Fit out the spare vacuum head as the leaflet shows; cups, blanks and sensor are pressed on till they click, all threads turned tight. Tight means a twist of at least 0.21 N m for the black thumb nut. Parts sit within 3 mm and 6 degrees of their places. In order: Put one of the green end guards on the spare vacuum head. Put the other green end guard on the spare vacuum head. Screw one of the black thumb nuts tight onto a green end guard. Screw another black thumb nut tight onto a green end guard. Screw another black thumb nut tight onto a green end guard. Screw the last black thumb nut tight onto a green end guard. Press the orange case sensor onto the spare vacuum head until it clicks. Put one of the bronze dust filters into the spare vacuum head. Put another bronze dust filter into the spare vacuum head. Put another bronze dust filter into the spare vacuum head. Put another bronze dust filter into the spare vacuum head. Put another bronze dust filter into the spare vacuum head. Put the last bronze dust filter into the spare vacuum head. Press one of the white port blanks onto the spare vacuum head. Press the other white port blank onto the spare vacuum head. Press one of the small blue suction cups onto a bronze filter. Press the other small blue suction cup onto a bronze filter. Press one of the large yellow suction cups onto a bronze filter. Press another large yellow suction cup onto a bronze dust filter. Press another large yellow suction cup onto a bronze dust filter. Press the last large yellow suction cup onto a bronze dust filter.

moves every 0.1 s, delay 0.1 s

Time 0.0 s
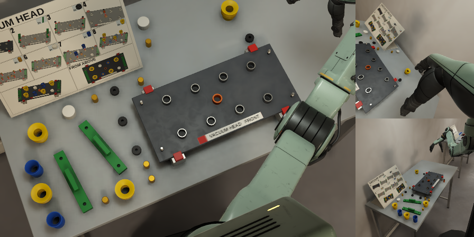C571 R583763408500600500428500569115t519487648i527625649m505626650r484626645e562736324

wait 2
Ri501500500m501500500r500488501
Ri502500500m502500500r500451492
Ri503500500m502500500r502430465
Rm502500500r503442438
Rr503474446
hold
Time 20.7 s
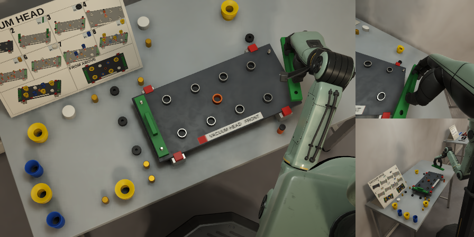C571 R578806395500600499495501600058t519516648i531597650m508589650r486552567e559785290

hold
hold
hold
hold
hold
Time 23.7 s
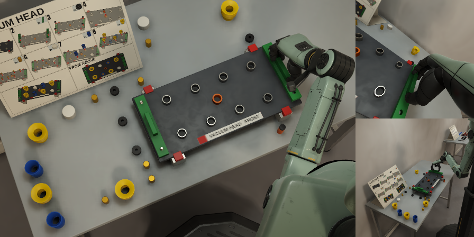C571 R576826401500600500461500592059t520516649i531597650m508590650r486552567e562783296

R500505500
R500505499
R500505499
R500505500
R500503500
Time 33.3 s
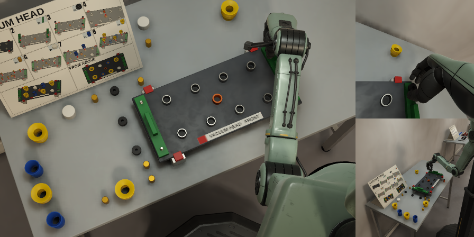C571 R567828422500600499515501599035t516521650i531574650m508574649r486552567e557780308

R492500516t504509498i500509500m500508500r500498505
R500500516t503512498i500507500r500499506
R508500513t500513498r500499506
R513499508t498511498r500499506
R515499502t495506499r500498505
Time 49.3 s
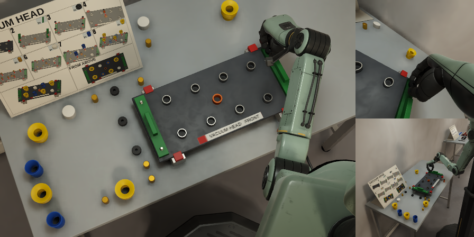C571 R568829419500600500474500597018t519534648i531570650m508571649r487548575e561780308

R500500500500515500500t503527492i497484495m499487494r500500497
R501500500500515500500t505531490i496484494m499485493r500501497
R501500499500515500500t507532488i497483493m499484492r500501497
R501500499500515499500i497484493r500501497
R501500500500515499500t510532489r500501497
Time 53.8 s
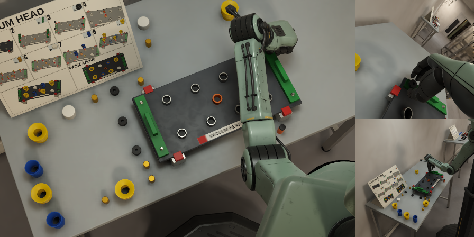C571 R568828418500600500589500546034t519529648i531582650m508583650r487548580e550777315

R500501500500489500500
R500500500500489500500
R500500500500489501500
R500500500501489501500
R500500500501489500500
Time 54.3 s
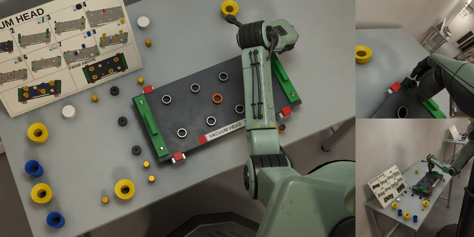C571 R568829418499600500577501564034t519530649i531582650m508583650r487548580e551779310

R500500500500489500500
R500500500500489500500
R500500500500490500500
R500500500500490500500
R500500500500489500500
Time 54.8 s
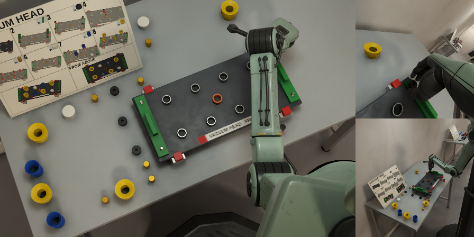C571 R568829419500600500563500578034t519530649i531582650m508583650r487548580e553780307

R500500500501489500500
R501500499500489501500
R500500499500489501500
R500500500500489500500
R500500500500490500500
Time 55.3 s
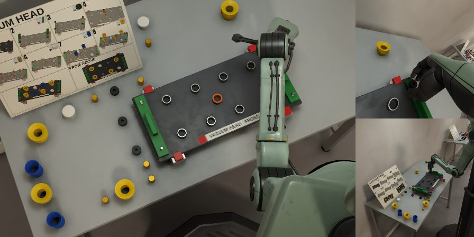C571 R568829418500600500544501590034t519530649i531582650m508583650r487548580e555781304

R500499500500490500500
R500500500501489500500
R501500500501489500500
R501500500500489501500
R500500500500489501500
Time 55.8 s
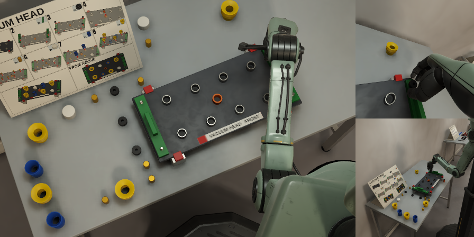C571 R568829419500600500525500597034t519530649i531582650m508583650r487548580e556781303

R500500500500490500500
R500500500500494500500
hold
hold
hold
R499500501
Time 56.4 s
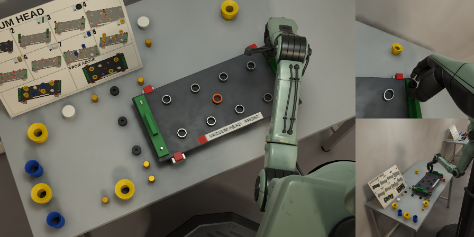C571 R568829419499600500515500599034t519530649i531582650m508583650r487548580e557781303

R498500503
R498500505
R498500505
R498500505
R498500506
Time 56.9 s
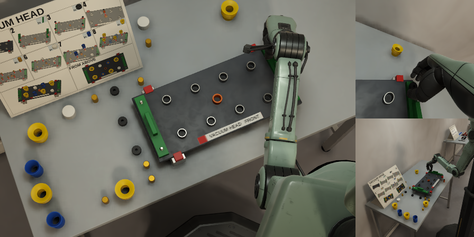C571 R567829421499600500515500599037t518526649i531582650m508583650r487548580e557781305

R497500507t501504499
R497500507t502506499
R497500507t503509499
R498500507t503511498
R498499508t502513498
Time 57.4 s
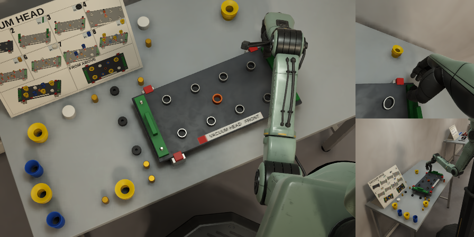C571 R566829423500600499515501599042t519522649i531582650m508583650r487548580e557780308

R498499509t502515498
R498499510t502517497
R500499510t502519497
R503499510t502521496
R506499508t498518497
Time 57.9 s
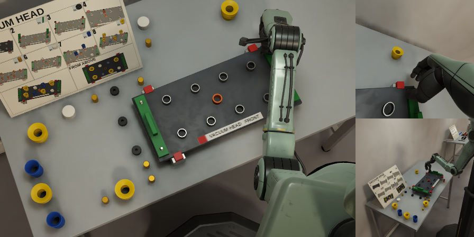C571 R565829426499600500515500599029t524535647i531582650m508583650r487548580e557779311

R506500505t497506499
R506500502t496500500
R505500500t498492502
R505500500t498489502
R506501500t497487503
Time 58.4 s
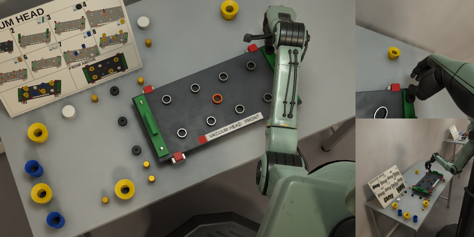C571 R568829428499600500515500599024t522540647i531582650m508583650r487548580e558778312

R507501498t496486502
R508501495t494486502
R508502494t491485502
R508502493t489483502
R507503491t487481502
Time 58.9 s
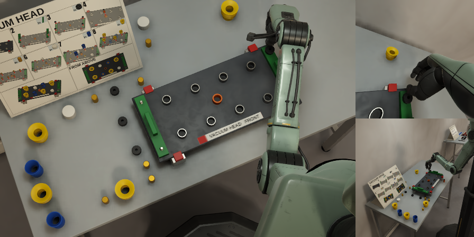C571 R571828428499600501516499599026t524538647i531582650m508583650r487548580e559778312

R505504490t488480502
R505505489t488477502
R504505487t487475502
R501499498500500500500t487472502
Rt486468503
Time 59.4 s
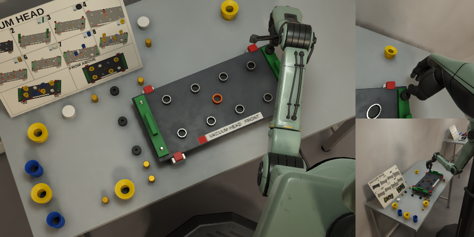C571 R572827428499600502517499599026t520538647i531582650m508583650r487548580e559778311

Rt489469502
Rt490471501
R501501492t490471500
Rt491471500
R501501492t491470500
R501502496498499500500t491469500
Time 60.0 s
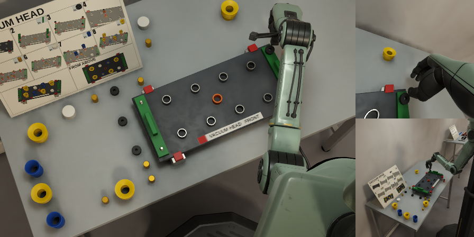C571 R572827429499600503517498599030t518533648i531582650m508583650r487548580e559778312

R502502503496498499500t491469500
R502498504496497499500t492470500
R501490500
R495488485t502490499
R489493467t507513501
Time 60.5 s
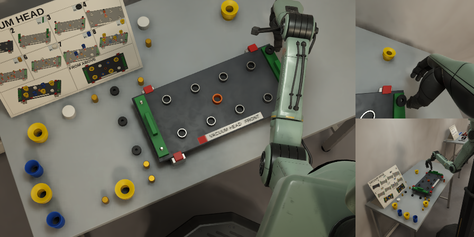C571 R572824429500600499515501599061t510503648i531582650m508583650r487548580e559777314

R488500465t508524501
R493503478t507523500
R498509491500495500500
R500516498499488500500t502506499
R500515500499488500500
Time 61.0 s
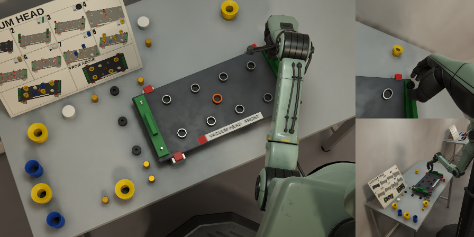C571 R568827418500600499506501600035t519529649i531582650m508583650r487548580e558781304

hold
hold
hold
R500500500500499501500t500499500
R501500502500494501500t500503500i500496500m500497500
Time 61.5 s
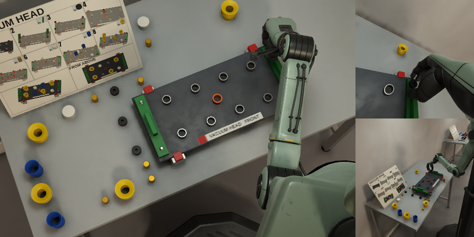C571 R568829418500600499500501600034t520529648i531582650m508583650r487548580e559781304

R501500502501489500500t500504500i500495500m500496500
R500499501501487500500t500504500i500495500m500496500
R500499500500487500500t500499500i500495500m500496500
R501500500500487500500i500495500m500496500
R500500500501488501500i500495500m500496500
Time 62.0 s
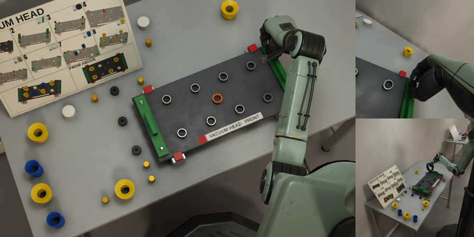C571 R568829419500600500477500597026t520531649i531575650m508577650r487548580e561780307

R500500500501492501500i500494500m500496500
Ri499500500m500496500
Rm500495500
Ri500501499m500495500
Rt500507499i500494499m500498499
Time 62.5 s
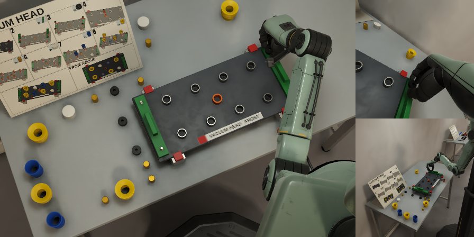C571 R568829419500600501470499595023t520531649i530574650m508572650r487548580e562779308

Rt501519495i499488497m500493496r500500497
Rt503531490i497483494m499487493r500500496
R500500500500502500500t502525492i497487495m499489494
R500500500499513500500t502522494i498488496m499490496r500500496
R500500500499524500500
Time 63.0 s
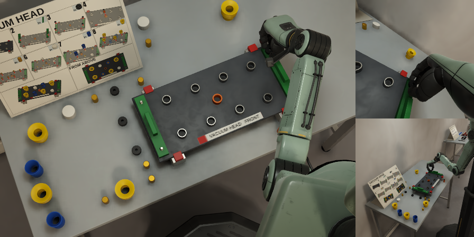C571 R568829419499600500478500598018t518534648i531570650m507571649r487548575e561780307

R501500500500529500500t505525492i498487495m500489495r500500497
R501500500501530499500t507524493r500501497
R501500500500530499500t510525492m500488494r500501497
R501500500500530499500t512528491i496487495m499485493r500501497
R501500500500530499500t513531489i496486494m498483492r500501497
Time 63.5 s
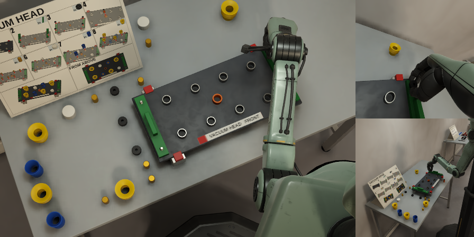C571 R568829419499600500533500594017t513535647i532568649m509573650r487550570e556781303

R501500499500530500500
R502500499500530500500t516531489m499482491r500501498
R501499500499528500500m500483492r500502499
R501499500499518499500t520530490
R501499499500508499500
